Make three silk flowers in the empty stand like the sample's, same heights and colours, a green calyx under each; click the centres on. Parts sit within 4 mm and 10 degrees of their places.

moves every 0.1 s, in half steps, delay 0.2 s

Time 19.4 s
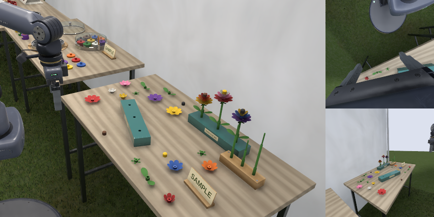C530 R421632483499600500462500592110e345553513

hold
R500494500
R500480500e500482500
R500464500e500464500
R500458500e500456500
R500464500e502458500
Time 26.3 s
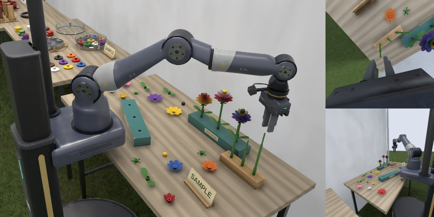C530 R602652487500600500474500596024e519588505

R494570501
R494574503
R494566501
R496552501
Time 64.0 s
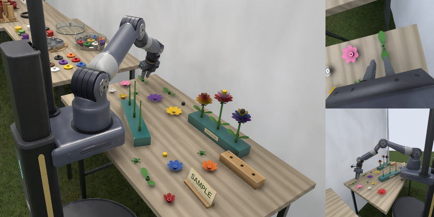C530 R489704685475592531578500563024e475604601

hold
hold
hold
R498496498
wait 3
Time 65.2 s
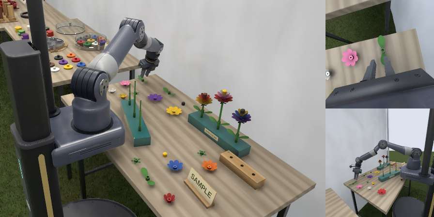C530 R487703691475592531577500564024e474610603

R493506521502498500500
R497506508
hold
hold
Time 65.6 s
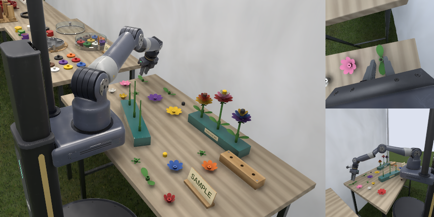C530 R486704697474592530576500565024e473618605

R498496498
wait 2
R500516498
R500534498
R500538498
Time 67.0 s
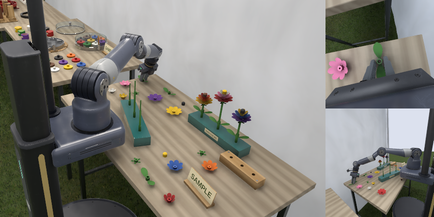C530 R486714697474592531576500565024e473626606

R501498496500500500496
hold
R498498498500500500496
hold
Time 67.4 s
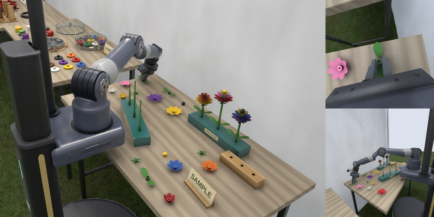C530 R486714697474592530576500565017e473626606

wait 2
R500498498500500500496
R500494498
R501474494
R504452486
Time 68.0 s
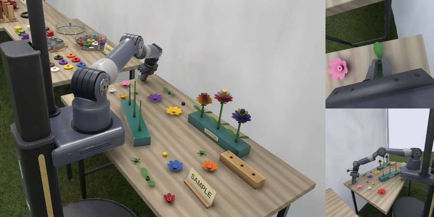C530 R486714697474592530576500565015e473626606

R511440461
R519440432
R524440410500498500500
R522448400
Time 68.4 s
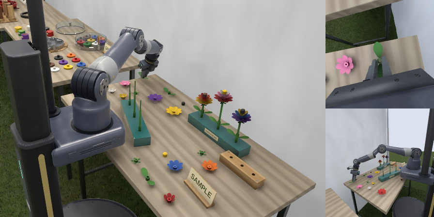C530 R488704692474592531576500565015e475608602

R518454394498498500500
R514458395498498500500
R511458392498498500500
R507460392498496500500
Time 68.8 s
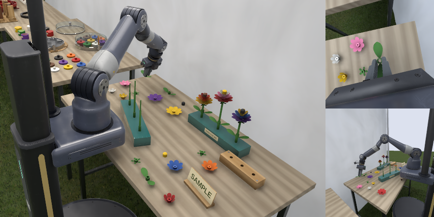C530 R492693670474592530575500566015e476586590

R502460393
R498460395
R492460392500498500500
R488460393
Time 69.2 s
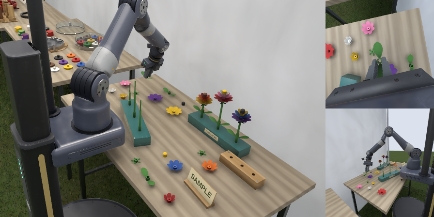C530 R492684648473592530574500567015e475570576

R482460393498496500500
R478462396
R470462397
R463462400
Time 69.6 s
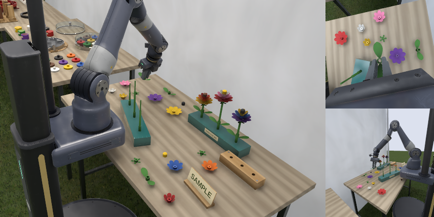C530 R488676625473592529573499568015e470557560

R457466403498498502500
R453474413
R459490434500498500500
R470504456500498500500
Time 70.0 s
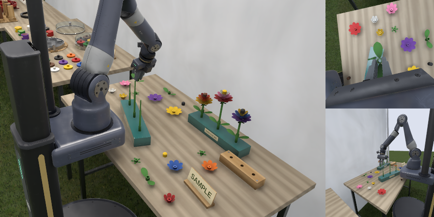C530 R479668605473592529573500569015e461548544

R485506480
R497502494
hold
hold
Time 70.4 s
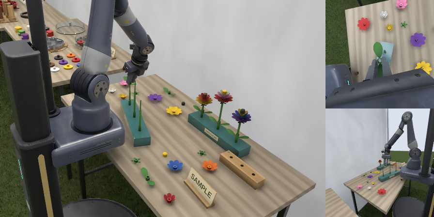C530 R473668597473592529572500569015e458546541

hold
hold
R500500500
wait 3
R498500514
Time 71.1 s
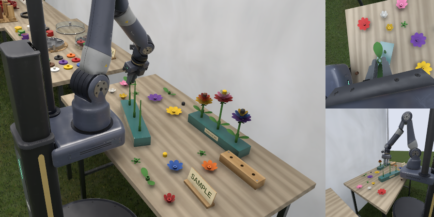C530 R474669597473592529572500569015e458547541

R496502530
R497504536
R498504532
R497506520
R499506510
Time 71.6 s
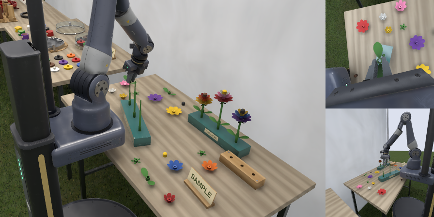C530 R473669603473592528572500570015e459548546

R500512502
R500520498
R500534498
R500546498
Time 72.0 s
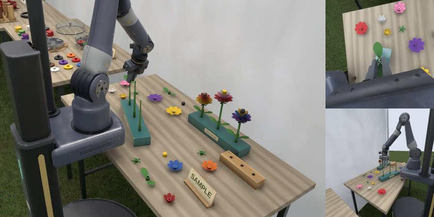C530 R473672606473592529572500570015e461549549

R500548498
R502544498
R502534498
R500526498
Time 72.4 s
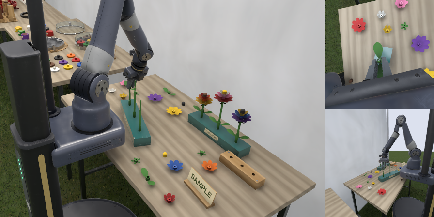C530 R473681606472592529572500570015e466554556

R500512498
hold
R500500498
hold
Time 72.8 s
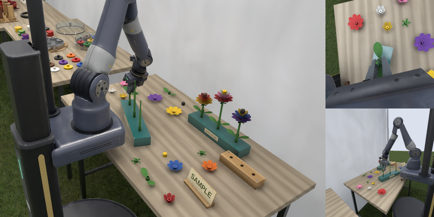C530 R473686606472592529572500570015e468555559

R500502498
R500516498
R500532498
R500538498
R500534498
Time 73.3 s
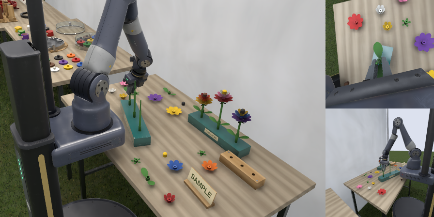C530 R473689606472592529572500570015e470558562

R500522498
R500510498500500500510
R500502498500500500508
hold
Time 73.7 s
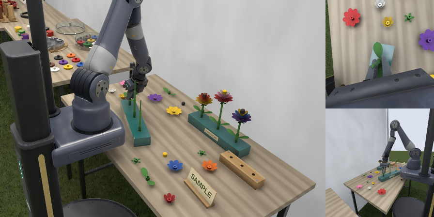C530 R473695606472592529572500570017e473561566

hold
hold
hold
hold
hold
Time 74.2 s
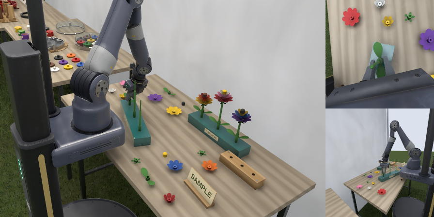C530 R473695606472592529572500570023e473561566

hold
R507476493
R516454486
R526448483
R539460483
R564482476
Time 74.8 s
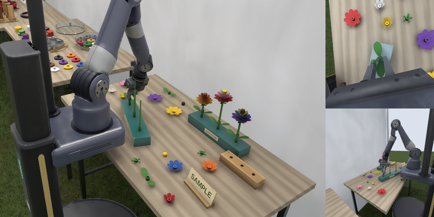C530 R475689604472592529572500569023e471557559

R583504467
R580520446
R570526429
R558526413500502498500
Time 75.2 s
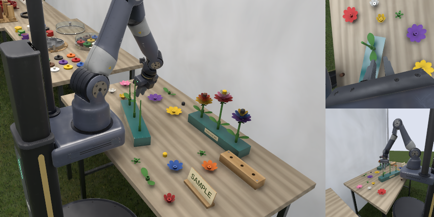C530 R490687597472592529572500570023e479558554

R545524407498504498500
R536522400498506500500
R528518399500506500500
R520516396500508500500
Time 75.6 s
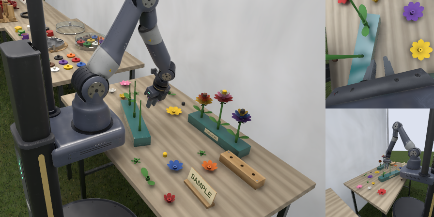C530 R501692578473592529573500568023e490560545

R516514393498508500500
R512514395498506500500
R508512394498508500500
R504510394498508500500
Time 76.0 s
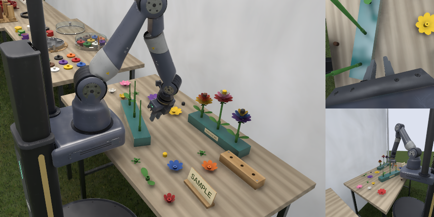C530 R505696556474591531577500564023e496561531

R502510393498506498500
R502510393498506500500
R500508393498508500500
R496508395498506500500
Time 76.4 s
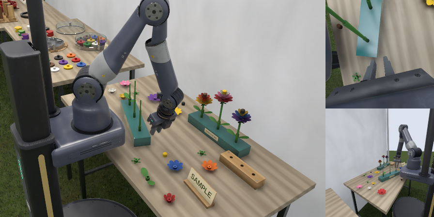C530 R505698533476592533580500559023e498562514

R494508394498506500500
R494508392
R492508394498502500500
R490510398
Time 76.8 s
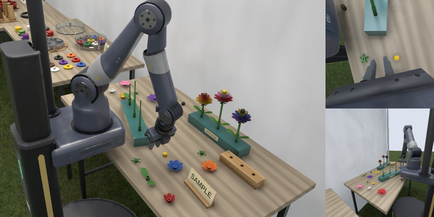C530 R504700510478592534583500555023e496564497

R489514404
R492518426
R495518451
R497512475
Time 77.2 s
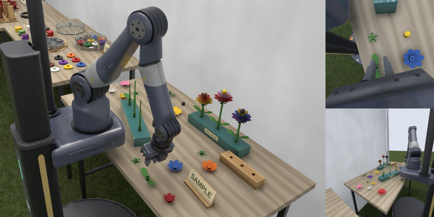C530 R501702488479592534584499555023e493568483

hold
hold
hold
hold
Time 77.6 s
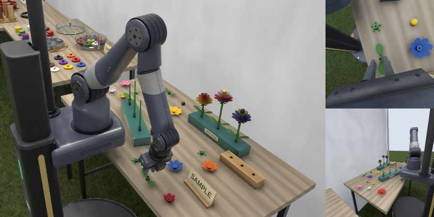C530 R500704484478592533584500555023e493570481

hold
R500500502
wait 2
R498516502
R497532504
R497536504
R497530504
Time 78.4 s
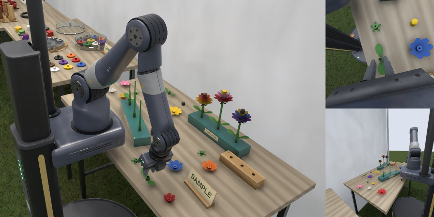C530 R500707484478592533584500555023e495572479

R500522502
R500514502
R500508500
hold
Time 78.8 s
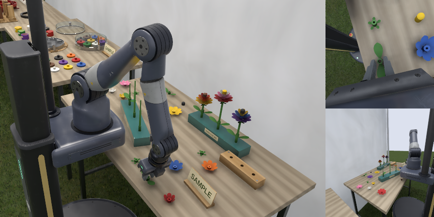C530 R500713485478592533584500555023e498577477

hold
R498500502500500500496
hold
R500500502500500500496
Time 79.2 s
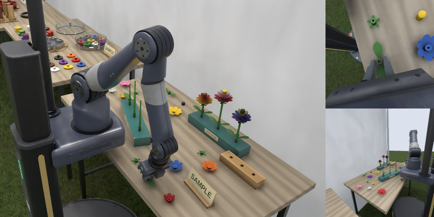C530 R500714485478592533584500555023e498577477

hold
R500500500500500500496
hold
hold
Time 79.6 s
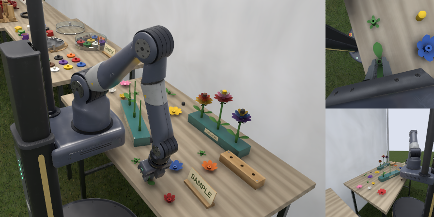C530 R500714485478592533584500555016e499577477

hold
R500476502500500500496
R501450506500498500500
R506434527500496500500
R512430548500496500500
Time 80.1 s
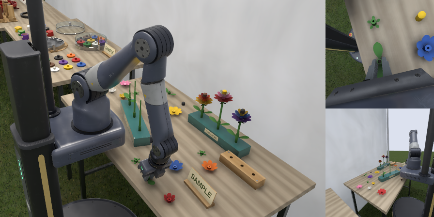C530 R500710485478592533584500555015e496573480

R509428566500494500500
R504432575502492500500
R497436578502492500500
R491436580502494500500
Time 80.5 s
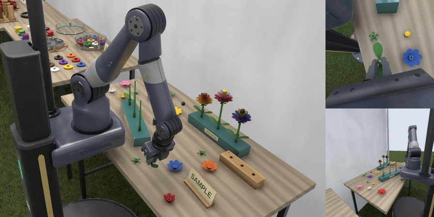C530 R502695496477592532581500559015e490561495

R486438577502494500500
R482438574502492500500
R478436574502492500500
R474434573502492500500
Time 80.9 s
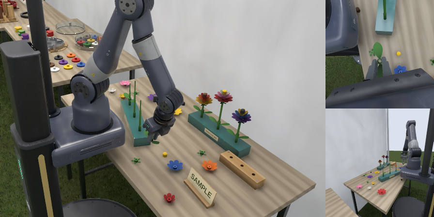C530 R501682513475592531578500563015e478551510

R470434573502492500500
R468438572502494500500
R467444566502494500500
R468454558
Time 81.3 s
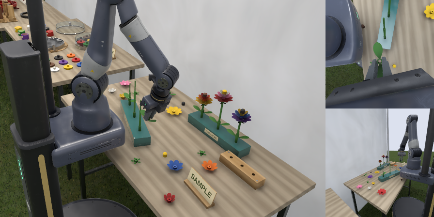C530 R495667529473592529574500568015e459544519

R474476545
R484494530
R494502513500500502500
hold
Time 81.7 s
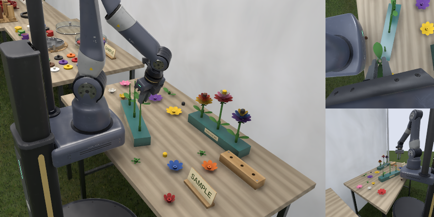C530 R489660541473592529572500569015e449543521

hold
hold
hold
hold
